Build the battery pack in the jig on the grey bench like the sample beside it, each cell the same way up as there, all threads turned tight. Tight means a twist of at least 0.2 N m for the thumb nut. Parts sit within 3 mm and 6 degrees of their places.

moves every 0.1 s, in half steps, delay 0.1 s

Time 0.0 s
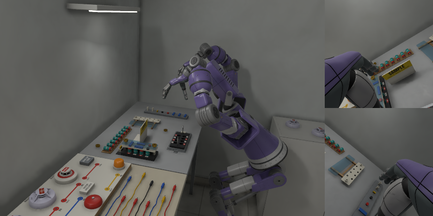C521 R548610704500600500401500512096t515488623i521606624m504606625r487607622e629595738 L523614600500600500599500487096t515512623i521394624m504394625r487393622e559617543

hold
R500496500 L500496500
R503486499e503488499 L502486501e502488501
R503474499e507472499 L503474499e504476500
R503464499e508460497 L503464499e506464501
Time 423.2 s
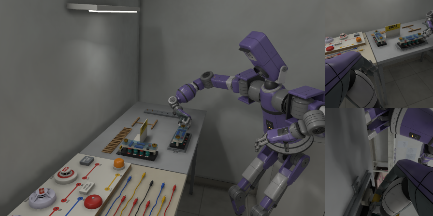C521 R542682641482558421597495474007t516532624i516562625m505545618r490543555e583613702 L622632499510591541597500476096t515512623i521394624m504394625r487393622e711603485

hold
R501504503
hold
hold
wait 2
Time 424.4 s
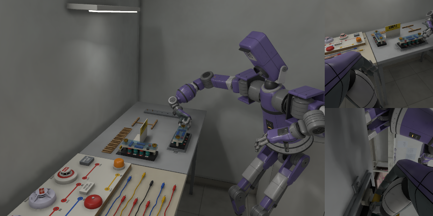C521 R542682641482558421597495474007t516532624i516562625m505546618r490543555e583613702 L622632499510591541597500476096t515512623i521394624m504394625r487393622e711603485

R503518503m500500499
R503520503
R502522505
R503522503m499502502
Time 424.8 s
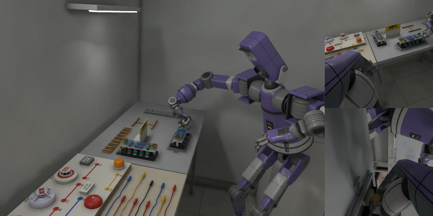C521 R542683641482558420597495474007t516531624i515561625m505545616r490543555e583613702 L622632499510591541597500476096t515512623i521394624m504394625r487393622e711603485

R502522501m499503504
R500524500m499504505
hold
R500522500
R500514500m501501503
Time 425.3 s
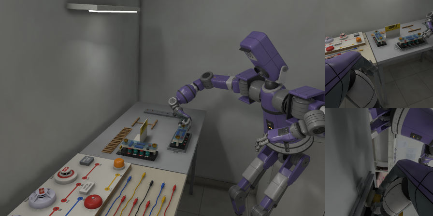C521 R542684642482557420597495474007t514532624i515561625m504546617r490543555e583614701 L623632499510591541597500476096t515512623i521394624m504394625r487393622e711603485

R501508498m501502504
R501502498m501502504
R498496499
Rm501504505
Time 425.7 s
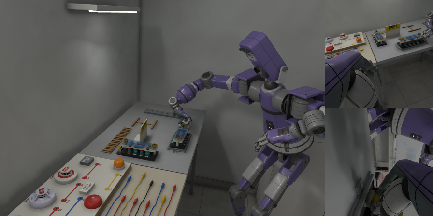C521 R543683642482558421597495474007t515531624i516561625m505545618r490543555e583613702 L622632499510591541597500476096t515512623i521394624m504394625r487393622e711603485

Rm500504504
hold
hold
R500502500
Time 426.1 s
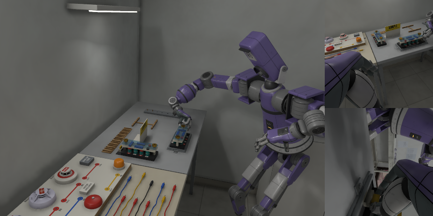C521 R542683642482559421597495474007t516531624i516561625m505546619r490543555e583613702 L622632499510591541597500476096t515512623i521394624m504394625r487393622e711603485

R500504500
R500508500
R500510500m500501497
R500514500m499502497
R500518500
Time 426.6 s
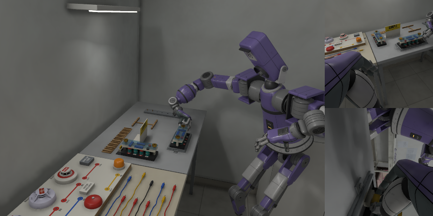C521 R542683642482558421597495474007t516531624i516561625m505546617r490543555e583613702 L622632499510591541597500476096t515512623i521394624m504394625r487393622e711603485

R502520501
R502522501t503512497m500502503
R502524501t502512497m501501504
R502528501
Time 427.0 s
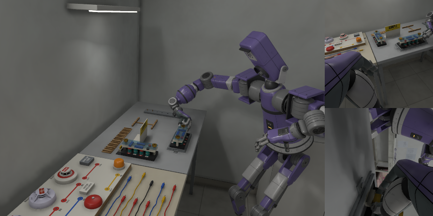C521 R542684642482557420597495474007t514532624i515562625m504547615r490543555e583614701 L622632499510591541597500476096t515512623i521394624m504394625r487393622e711603485

hold
Rm500500504
R500520500m500499503
R500512500m500498503
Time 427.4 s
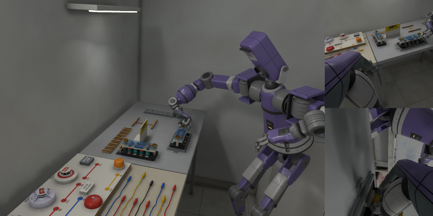C521 R542684642482557420597495474007t515531624i516561625m505546616r490543555e583614701 L623632499510591541597500476096t515512623i521394624m504394625r487393622e711603485

R500504500
R498498499m500500503
R498496499m500503504
hold
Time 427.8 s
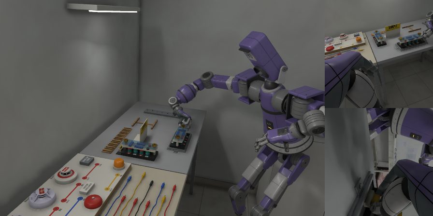C521 R542683642482559421596495474006t516531625i516561625m505544618r490543555e584613702 L622632499510591541597500476096t515512623i521394624m504394625r487393622e711603485

hold
Rm500503498
Rt499510497i501491497m500502500
Rt500503499i501497499m500501500
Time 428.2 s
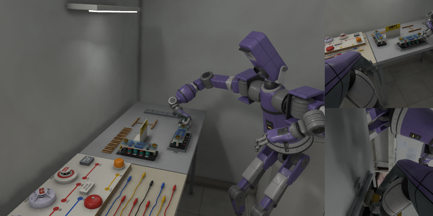C521 R542683642482559421597495474007t516531625i516561625m505545618r490543555e584613702 L622632499510591541597500476096t515512623i521394624m504394625r487393622e711603485

Rt500499500i500501500m500499502
Rt500499500i500501500
Rt500498500i499502500m500499500
Rt500498500i500502500
Rt499495500i499505500m501493485r500499503
Rt499497500m501493473r500499505
Rt499499500i499503500m501496468r500499506
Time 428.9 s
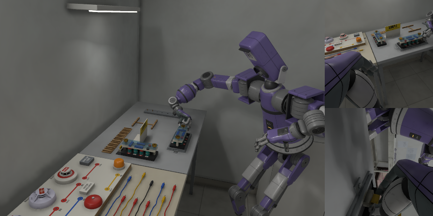C521 R542683642482559421597494474011t516527625i516564625m505543616r490543556e584613702 L622632499510591541597500476096t515512623i521394624m504394625r487393622e711603485

Rm501501477r500499506
R500498500m500503486r500499505
R500486500m500504490r500499504
R502470501m500503494
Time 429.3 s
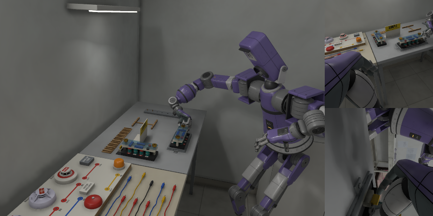C521 R542683642482559421596494474012t515526625i515567625m506540582r490541564e584613702 L622632499510591541597500476096t515512623i521394624m504394625r487393622e711603485

R503456503
R505446509m500501499
R514430526m500501499
R525418542e556482536
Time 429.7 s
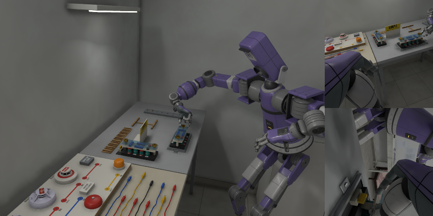C521 R543674643482559421596495474014t515526625i515567625m506543576r490540566e587611705 L622632499510591541597500476096t515512623i521394624m504394625r487393622e711603485

R533426554e560488533
R534444557e557492530
R527468547e540496518 Le500494500
R517492530
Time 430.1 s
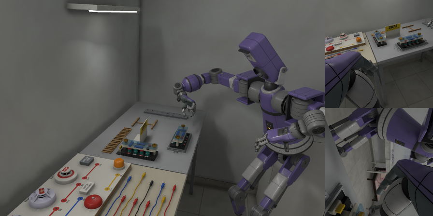C521 R549659654482559421596495474014t515526625i515567625m506543575r490540566e599607712 L622632499510591541597500477096t515512623i521394624m504394625r487393622e711604485

R507502514
hold
hold
R500500500
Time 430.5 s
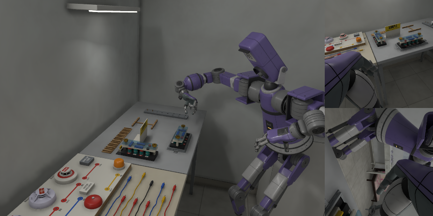C521 R551658658482559421597495474014t515526625i515567625m506543575r490540566e602607714 L622632499510591541597500476096t515512623i521394624m504394625r487393622e711603485

hold
hold
hold
hold
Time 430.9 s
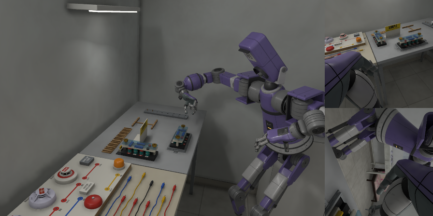C521 R551658658482559421597495474014t515526625i515567625m506543575r490540566e602607713 L622632499510591541597500476096t515512623i521394624m504394625r487393622e711603485

hold
hold
hold
hold
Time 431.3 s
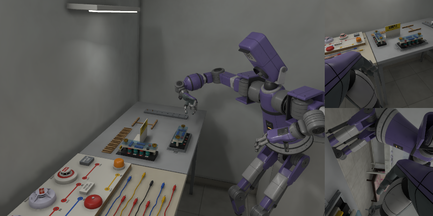C521 R551658658482559421597495474014t515526625i515567625m506543575r490540566e602607713 L622632499510591541597500476096t515512623i521394624m504394625r487393622e711603485

done
